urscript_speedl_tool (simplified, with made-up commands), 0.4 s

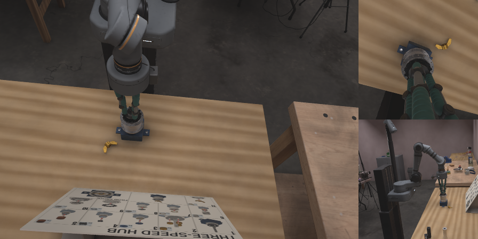R -66 658 420, 0 100 0, -45 0 -90, 24. Base. Camera 795, 10 85 52, 99 -12 0

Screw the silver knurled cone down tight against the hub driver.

speedl(in_tool([0.000, 0.000, 0.000, -0.01, 0.00, 2.07]), a=5)
rq_move(212)
set_base([0.000, 0.000, 0.000])
